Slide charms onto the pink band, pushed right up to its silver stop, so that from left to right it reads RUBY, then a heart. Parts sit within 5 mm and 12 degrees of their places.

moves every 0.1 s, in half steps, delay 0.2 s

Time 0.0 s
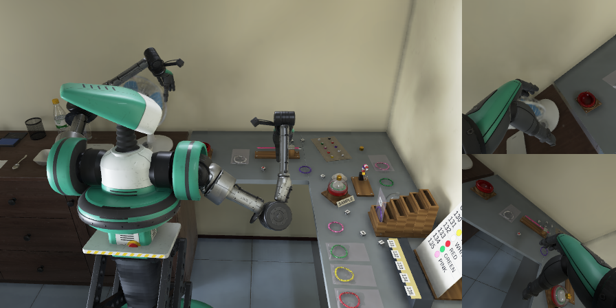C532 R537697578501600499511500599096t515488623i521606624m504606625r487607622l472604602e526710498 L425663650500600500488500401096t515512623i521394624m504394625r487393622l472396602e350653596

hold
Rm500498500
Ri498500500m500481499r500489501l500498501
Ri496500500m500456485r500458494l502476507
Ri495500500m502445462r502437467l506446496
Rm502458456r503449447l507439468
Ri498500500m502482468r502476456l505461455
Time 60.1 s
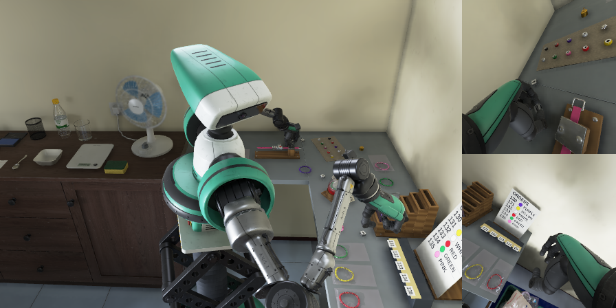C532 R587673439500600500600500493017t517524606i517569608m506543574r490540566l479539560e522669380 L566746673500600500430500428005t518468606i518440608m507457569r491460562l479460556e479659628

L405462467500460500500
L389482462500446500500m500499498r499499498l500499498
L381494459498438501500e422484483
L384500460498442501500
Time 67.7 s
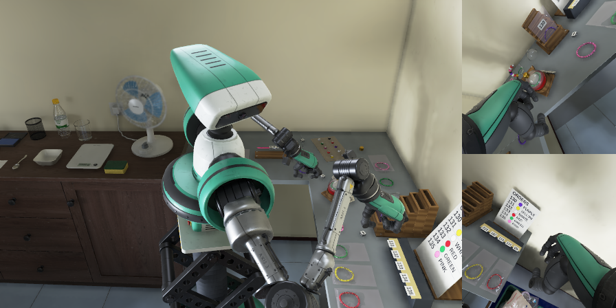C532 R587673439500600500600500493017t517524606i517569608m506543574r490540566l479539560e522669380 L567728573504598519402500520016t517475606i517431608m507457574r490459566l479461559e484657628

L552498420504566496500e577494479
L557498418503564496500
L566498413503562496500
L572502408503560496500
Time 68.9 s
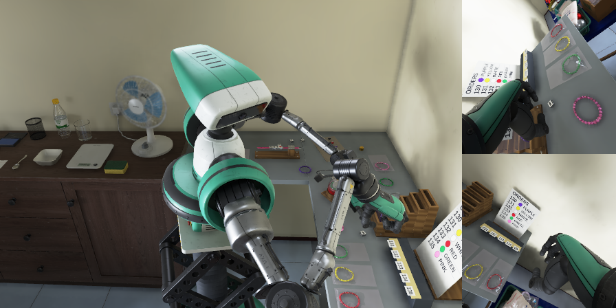C532 R587673439500600500600500493017t517524606i517569608m506543574r490540566l479539560e522669380 L605734520528596507478500597016t517475606i517431608m507457574r490459566l479461559e533662598

L499514503
hold
hold
L500502500
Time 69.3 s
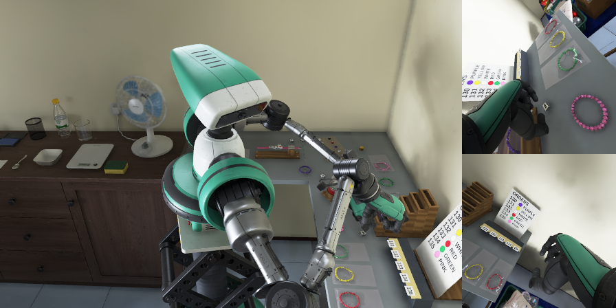C532 R587673439500600500600500493017t517524606i517569608m506543574r490540566l479539560e522669380 L607741518529596505481500598016t517475606i517431608m507457574r490459566l479461559e534667595

hold
L503502496
L505502493
L508506489500502500500
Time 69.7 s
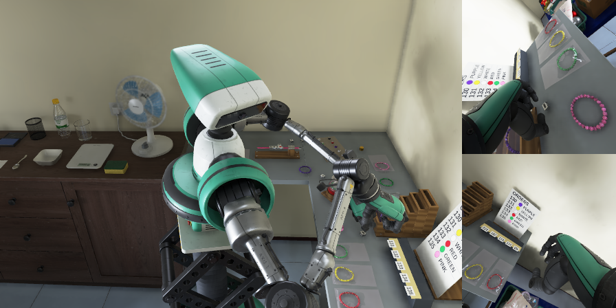C532 R587673439500600500600500493017t517524606i517569608m506543574r490540566l479539560e522669380 L607741518529596505481500598016t517475606i517431608m507457574r490459566l479461559e534667595

L510510488
L509516491
L505520493
L503522496
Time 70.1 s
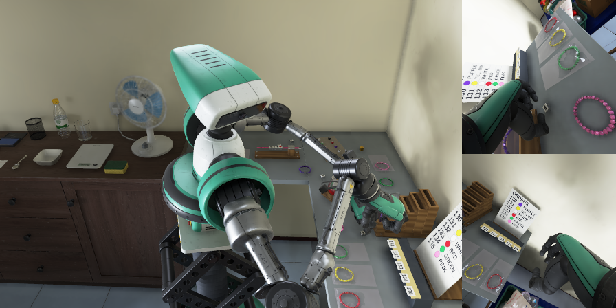C532 R587673439500600500600500493017t517524606i517569608m506543574r490540566l479539560e522669380 L609743516529596505482500598016t517475606i517431608m507457574r490459566l479461559e536668592

L500522500
L500520500
L500518500
L500512500
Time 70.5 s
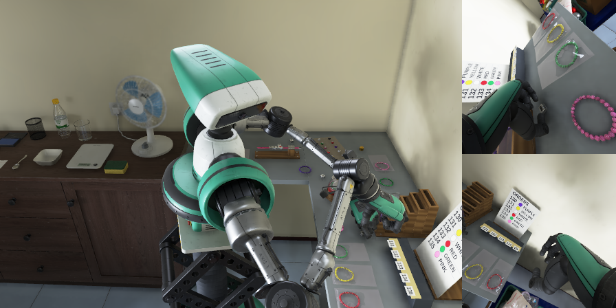C532 R587673439500600500600500493017t517524606i517569608m506543574r490540566l479539560e522669380 L610748515529596505482500598016t517475606i517431608m507457574r490459566l479461559e536671590

L500508500
hold
hold
hold
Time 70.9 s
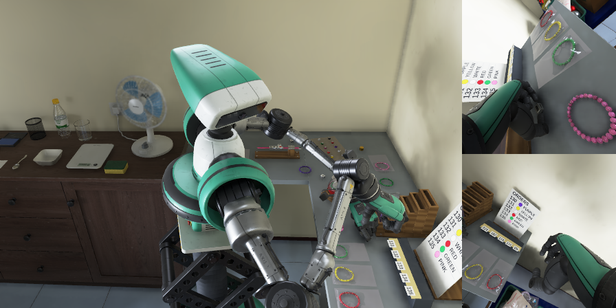C532 R587673439500600500600500493017t517524606i517569608m506543574r490540566l479539560e522669380 L610751515529596505482500598016t517475606i517431608m507457574r490459566l479461559e536673589

Lt500495500i500505500
hold
Li500505500
Li500505500
Lt500499500i500505500
Lt501498500i501505500
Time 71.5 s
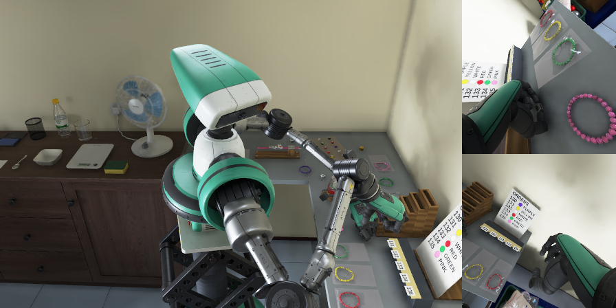C532 R587673439500600500600500493017t517524606i517569608m506543574r490540566l479539560e522669380 L610751515529596505482500598010t517471606i518436608m507457574r490459566l479461559e536673589

Lt501497500i501505500
Lt500500499i500501499
Lt500498498i500503498m500500498r500500498l500499498
Lt500497498m500500497r500500497l501500497
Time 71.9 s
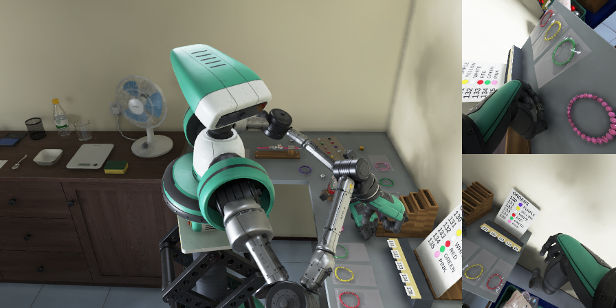C532 R587673439500600500600500493017t517524606i517569608m506543574r490540566l479539560e522669380 L610750515529596505482500598006t518469607i518440608m507457574r490459566l479461559e536673589

L498492501t500496498i501504498m500500497l501499497
L498476501t500497499m500500497r500500497l501499498
L494452505500498500500i501505498m500500497r500500497l500500498e501466520
L486430516500490500500m500500497l500500498
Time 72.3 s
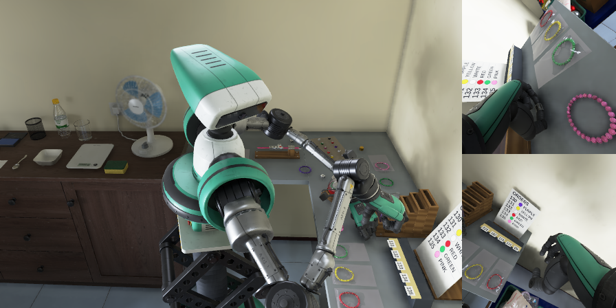C532 R587673439500600500600500493017t517524606i517569608m506543574r490540566l479539560e522669380 L610750515529596505482500598005t518468606i518440608m507457571r490460563l479461557e536673589

L470424533500484500500m500500497r500500497l500500498
L451432549501480502500
L435446566501474502500m500500497r500499498l500499498
L426462575499470503500
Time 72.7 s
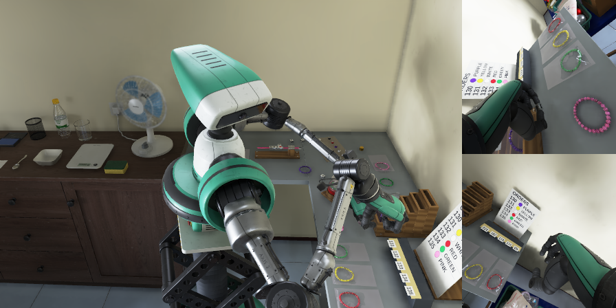C532 R588673439500600500600500493017t517524606i517569608m506543574r490540566l479539560e522669380 L606737519529595507476500597005t518468607i518440608m507457567r490460560l479460554e534664597

L420474582498464501500
L416486587501456502500m500499499r499499499
L414492588501448502500
L416498587501440502500
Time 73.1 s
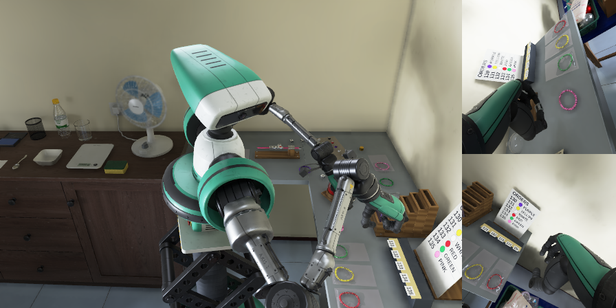C532 R587673439500600501600500493017t517524606i517569608m506543574r490540566l479539560e522670380 L591728535527596513455501589005t518468607i518440608m507457565r490459558l479459552e519657613

L422500586501436502500e407504538
L428502583501434502500e418496528
L433502581501432502500
L439502580503432501500
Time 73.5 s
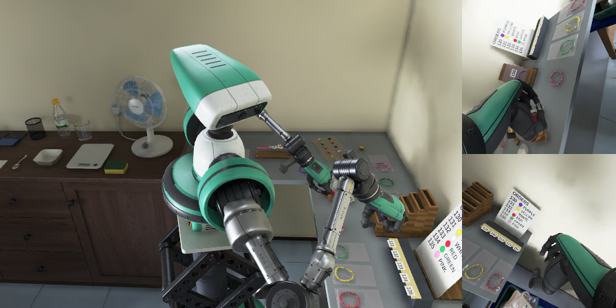C532 R587673439500600501600500493017t517524606i517569608m506543574r490540566l479539560e522670380 L574727553519596522423501564005t518468607i518440608m507456564r490458558l478459552e497659624

L446500579504432503500
L448502580502432504500
L455504576502436504500
L473504549504460503500
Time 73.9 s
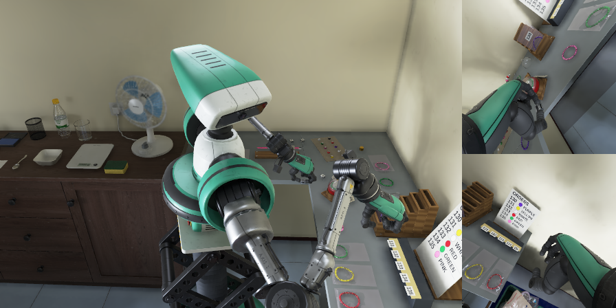C532 R587673439500600500600500493017t517524606i517569608m506543574r490540566l479539560e522669380 L560727570507596528402501520005t518468607i518440608m507456564r490458558l478459552e483658628

L492502520503484501500
L499502503
hold
L500502500501500502500
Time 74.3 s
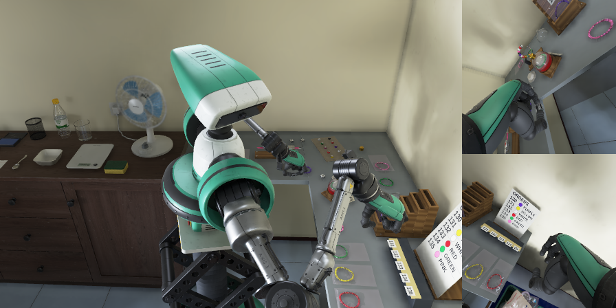C532 R587673439500600500600500493017t517524606i517569608m506543574r490540566l479539560e522669380 L554728580498596529401501490005t518468607i518440608m507456564r490458558l478459552e478658628

hold
hold
L496498515500498500500
L493498535500494500500
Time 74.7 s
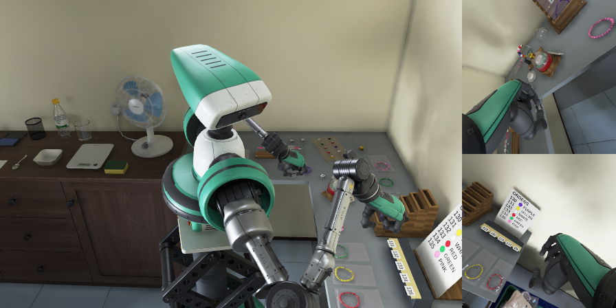C532 R587673439500600500600500493017t517524606i517569608m506543574r490540566l479539560e522669380 L554728580497596529401500489005t518468607i518440608m507456564r490458558l478459552e479658628

L486500561500488500500
L480502584500480500500
L475502602500470500500
L472500610500458500500
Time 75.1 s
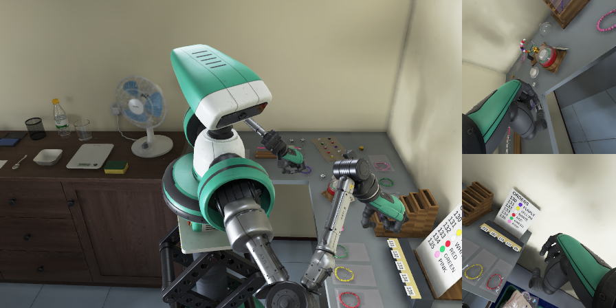C532 R587673439500600500600500493017t517524606i517569608m506543574r490540566l479539560e522669380 L553728587495596529401500485005t518468607i518440608m507456564r490458558l478459552e472656628

L471500611500448500500
L468500606499442498500
L466500598499438498500
L463500592502438499500
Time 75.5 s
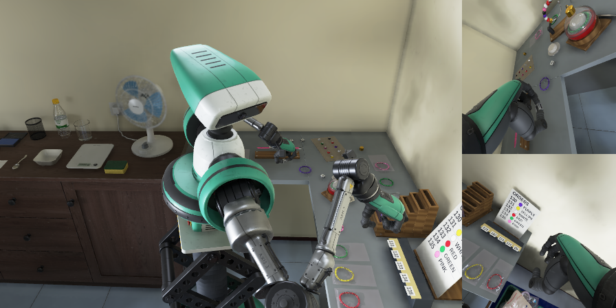C532 R587673439500600500600500493017t517524606i517569608m506543574r490540566l479539560e522669380 L547728610488596526410500457005t518468607i518440608m507456564r490458558l478459552e460653627

L458500590502438499500e487504497
L451500590500438500500e487506497
L441500588500440500500e477502494
L433502590502446499500
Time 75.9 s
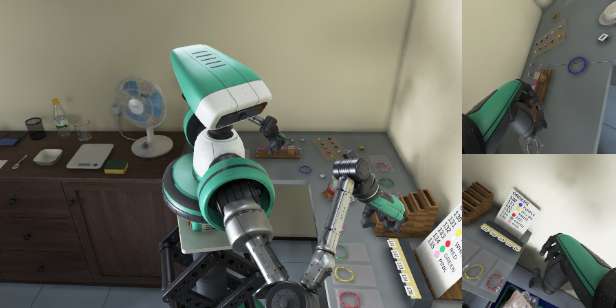C532 R587673439500600500600500493017t517524606i517569608m506543574r490540566l479539560e522670380 L538728630479596517438501422005t518468607i518440608m507456564r490458558l478459552e456652626

L430516584503458501500
L437524574503468501500
L452536556500478500500
L468544538500486500500
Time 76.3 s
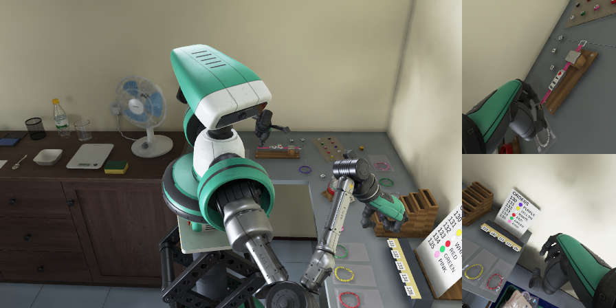C532 R587673439500600500600500493017t517524606i517569608m506543574r490540566l479539560e522670380 L525730648475596508472501404005t518468607i518440608m507456564r490458558l478459552e450651624

L483540520500492500500
L495526507
L498514501
L499504498
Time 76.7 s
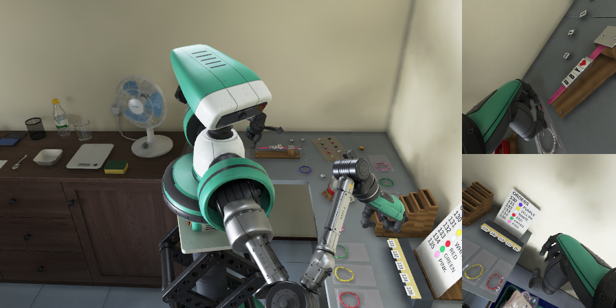C532 R587673439500600500600500493017t517524606i517569608m506543574r490540566l479539560e522670380 L517738657474596504484500401005t518468607i518440608m507456564r490458558l478459552e450651624

hold
hold
L503500501500498504500
L504500500499498507500
